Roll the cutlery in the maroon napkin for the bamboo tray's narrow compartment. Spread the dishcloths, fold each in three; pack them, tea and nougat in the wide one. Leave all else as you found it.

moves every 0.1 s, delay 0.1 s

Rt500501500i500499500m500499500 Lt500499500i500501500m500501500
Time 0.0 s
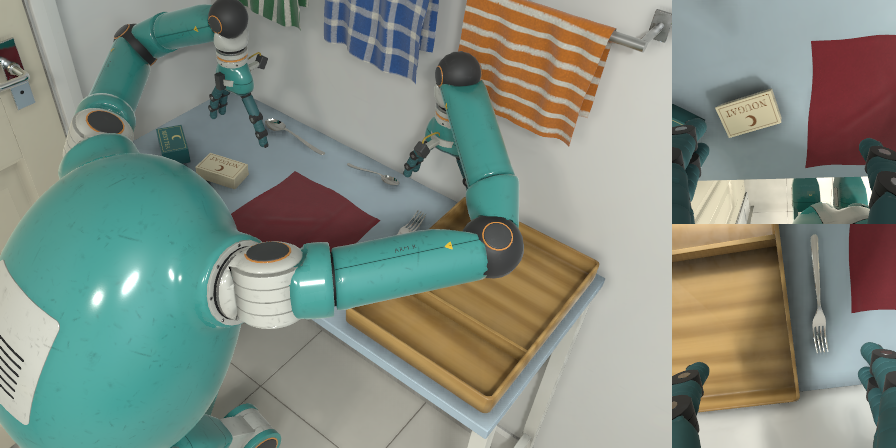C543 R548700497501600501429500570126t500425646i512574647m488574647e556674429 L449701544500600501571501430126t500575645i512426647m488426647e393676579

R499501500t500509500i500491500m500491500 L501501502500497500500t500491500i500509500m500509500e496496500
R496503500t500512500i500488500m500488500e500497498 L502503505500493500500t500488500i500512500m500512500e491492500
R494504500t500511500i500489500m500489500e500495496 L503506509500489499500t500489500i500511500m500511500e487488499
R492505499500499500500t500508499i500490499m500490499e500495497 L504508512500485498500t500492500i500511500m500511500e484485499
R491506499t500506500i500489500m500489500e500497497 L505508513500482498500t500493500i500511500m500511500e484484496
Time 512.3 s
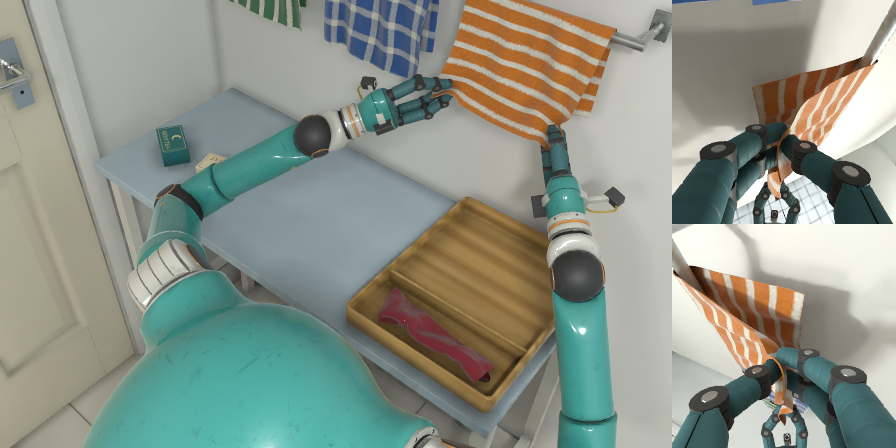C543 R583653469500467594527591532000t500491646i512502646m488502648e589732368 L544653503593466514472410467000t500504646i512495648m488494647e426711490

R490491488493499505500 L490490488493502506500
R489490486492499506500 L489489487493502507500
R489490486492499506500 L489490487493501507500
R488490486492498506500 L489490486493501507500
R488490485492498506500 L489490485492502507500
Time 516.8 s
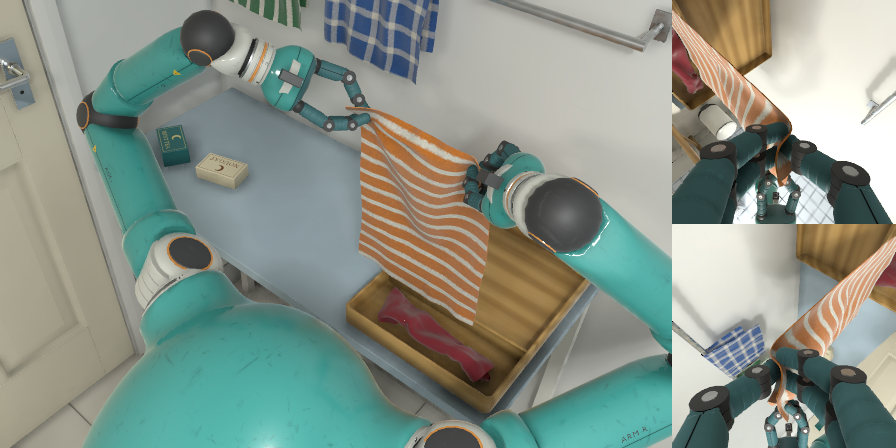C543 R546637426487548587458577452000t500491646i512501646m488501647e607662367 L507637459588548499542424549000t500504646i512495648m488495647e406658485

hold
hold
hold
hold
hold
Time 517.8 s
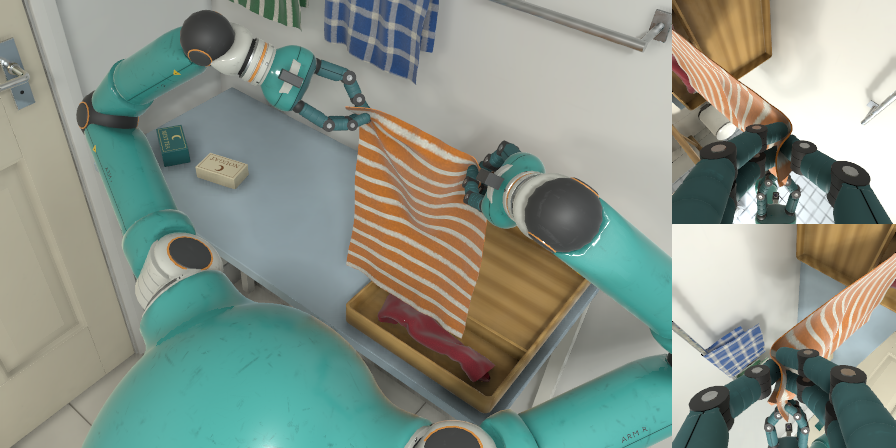C543 R546637426487548587458577452000t500491646i512501646m488501647e607662367 L507637459588548499542424549000t500504646i512495648m488495647e406658485

hold
hold
hold
hold
hold
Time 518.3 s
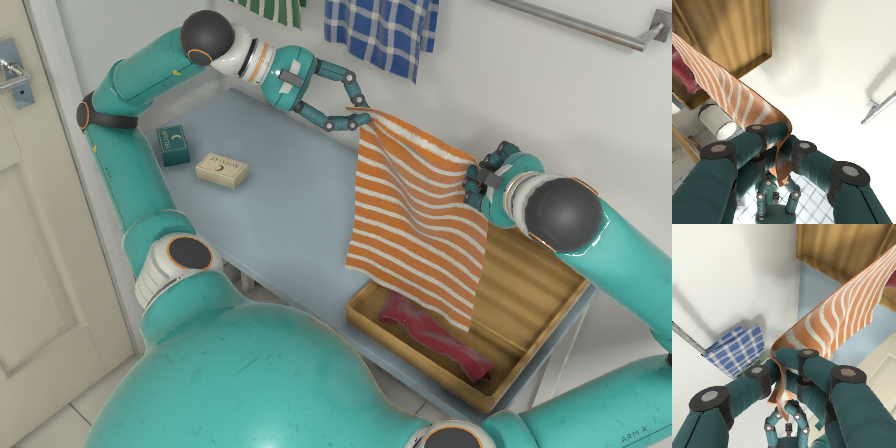C543 R546637426487548587458577452000t500491646i512501646m488501647e607662367 L507637459588548499542424549000t500504646i512495648m488495647e406658485

hold
hold
hold
hold
hold
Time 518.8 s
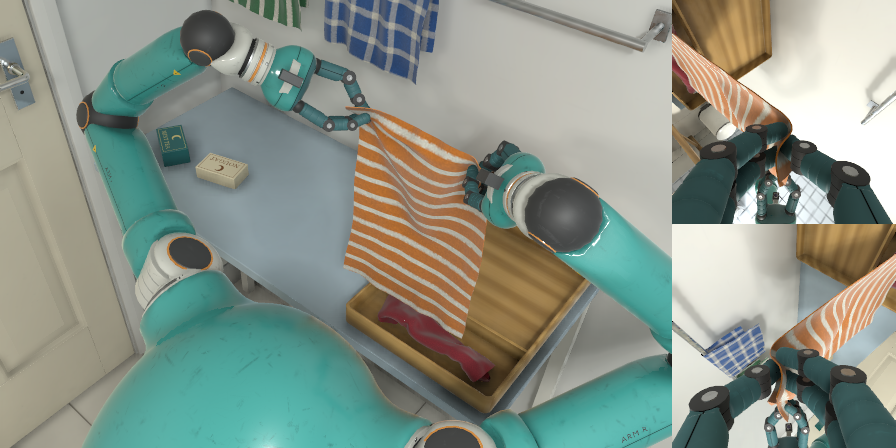C543 R546637426487548587458577452000t500491646i512501646m488501647e607662367 L507637459588548499542424549000t500504646i512495648m488495647e406658485

hold
hold
hold
hold
hold
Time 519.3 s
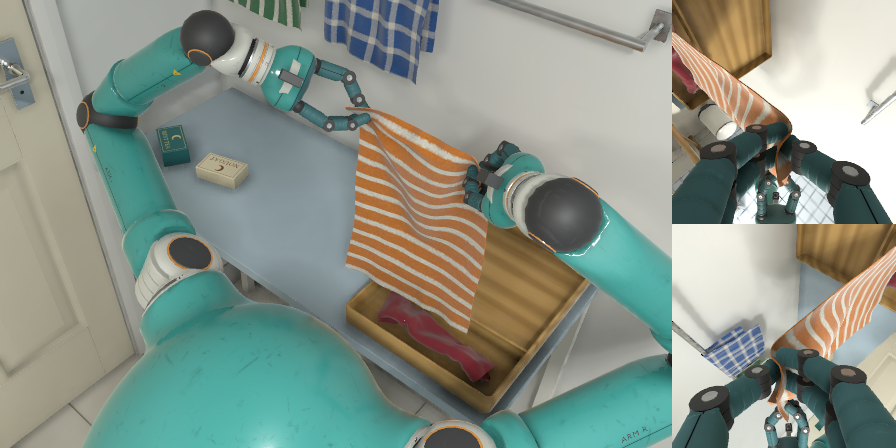C543 R546637426487548587458577452000t500491646i512501646m488501647e607662367 L507637459588548499542424549000t500504646i512495648m488495647e406658485

hold
hold
hold
hold
hold
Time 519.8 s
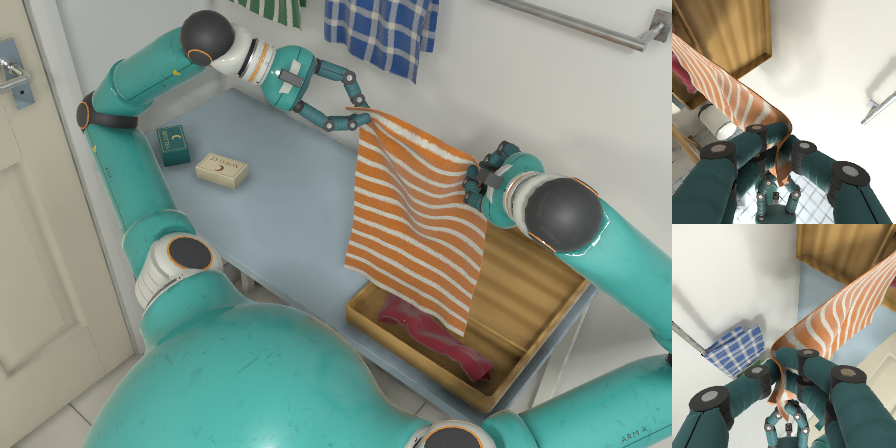C543 R546637426487548587458577452000t500491646i512501646m488501647e607662367 L507637459588548499542424549000t500504646i512495648m488495647e406658485

R506501504500501499500e502498491 L506501504501499500500
R512503508500502498500e505498482 L513503508502497500500
R518504512500504497500 L520504511504496500500
R522505515501505495500 L523505513505495500500
R523505516501505495500 L524505515505495500500
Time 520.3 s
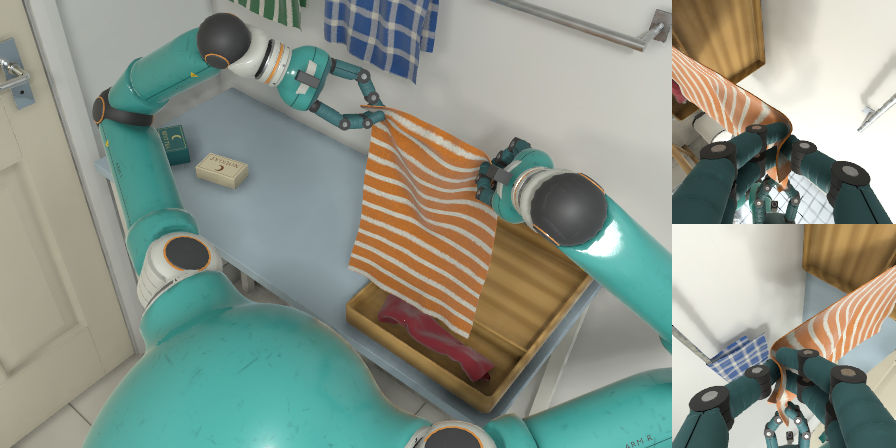C543 R552639430493548588460579454000t500491646i512501646m488501647e609662363 L514638463588548505540421547000t500504646i512495648m488495647e411658488

R524505516501505495500 L524505515506495500500
R524505515501505495500 L524505515505494500500
R524504515500505495500 L524504515505494500500
R523504515500506495500 L523504515506494500500
R523504514501506495500 L523504514506494500500
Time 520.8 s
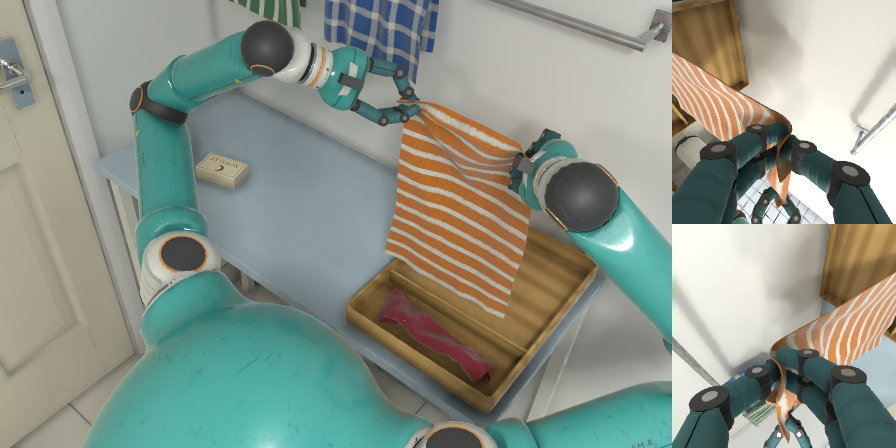C543 R566641439506547588463583458000t500491646i512501646m488501647e610665361 L527640472586547519536417543000t500504646i512495648m488495647e425658493

R523503514501505495500 L522504514505494501500
R523503514501505494500 L522503514505495500500
R523503513501505494500i500489495 L522503515505495500500
R522503513501505495500 L521503514505494500500
R518502510501505496500 L517502511505495500500
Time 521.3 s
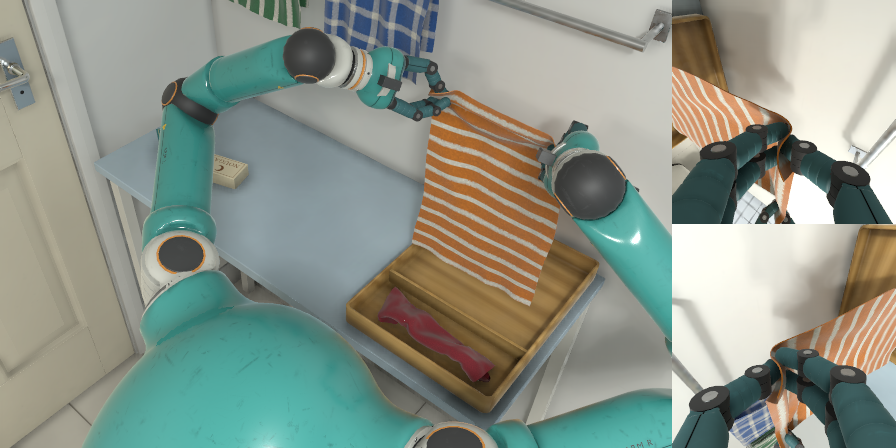C543 R579643447519545587468587463000t500492646i512501646m488501647e611667360 L539642481583545532532413538000t500504646i512495648m488495647e438658495

R513501507500504497500 L513502509504497500500
R507500504 L506500505
hold
L500500500500499500500
hold
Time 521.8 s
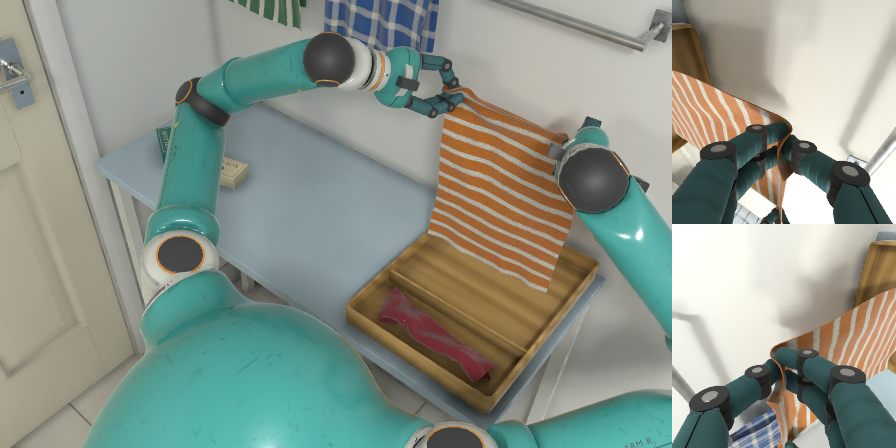C543 R584643449524544587469588464000t500492646i512501646m488501647e611668360 L544643484582543538530412536000t500504646i512495648m488495647e443658495

L500500499
hold
hold
hold
hold
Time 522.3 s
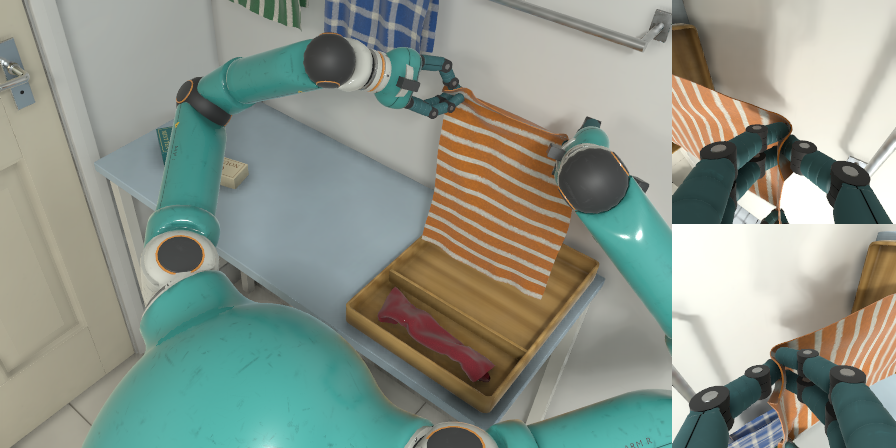C543 R584643449524544587469588464000t500492646i512501646m488501647e611668360 L544643484582543538530412536000t500504646i512495648m488495647e444658495

hold
hold
hold
hold
hold
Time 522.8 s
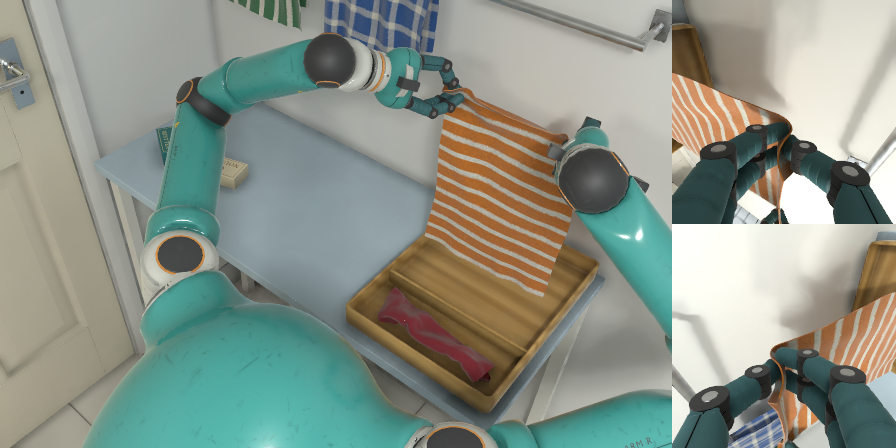C543 R584643449524544587469588464000t500492646i512501646m488501647e611668360 L544643484582543538530412536000t500504646i512495648m488495647e444658495

hold
hold
hold
hold
hold
